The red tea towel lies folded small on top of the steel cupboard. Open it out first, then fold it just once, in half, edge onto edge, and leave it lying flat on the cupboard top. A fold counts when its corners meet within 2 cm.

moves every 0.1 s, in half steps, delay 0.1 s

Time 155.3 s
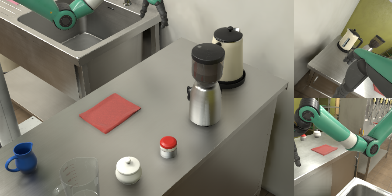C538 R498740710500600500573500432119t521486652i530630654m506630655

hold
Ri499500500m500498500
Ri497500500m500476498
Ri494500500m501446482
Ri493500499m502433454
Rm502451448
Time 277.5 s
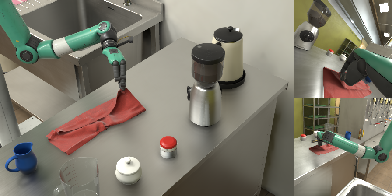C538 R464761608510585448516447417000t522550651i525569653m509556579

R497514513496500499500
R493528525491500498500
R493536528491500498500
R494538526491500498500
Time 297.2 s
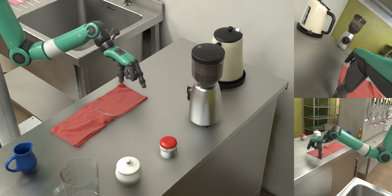C538 R473769629519597482570474433084t521487652i521629653m509554593

R479466468487510487500
R481474467487508490500
R484482472491506493500
R492490484
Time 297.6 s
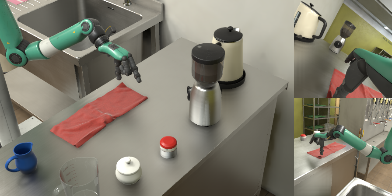C538 R470762623526593472563462432084t521487652i521629653m509554593

R498496496
hold
hold
R511516493505496504500
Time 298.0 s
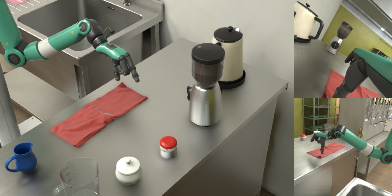C538 R469760621527591470561460432084t521487652i521629653m509554593

R520530485510494510500
R522534482513492513500
R520532485513490513500
R515530491510492510500
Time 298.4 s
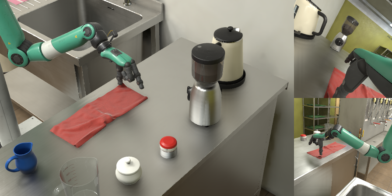C538 R472767618521595478567470433084t521487652i521629653m509554593

R509526502508494506500
R503514510
R500504513502500501500
R499502517
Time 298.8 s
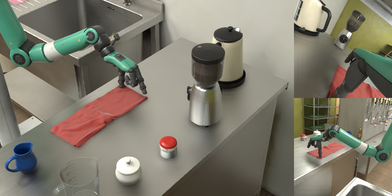C538 R474771619518597484571476434084t521487652i521629653m509554593

R499502517
R499504514
R500504510
R501504506
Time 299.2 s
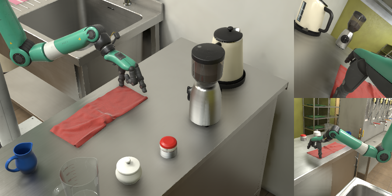C538 R474772623517597484571476434084t521487652i521629653m509554593

hold
R500500500
Rt501499500
hold
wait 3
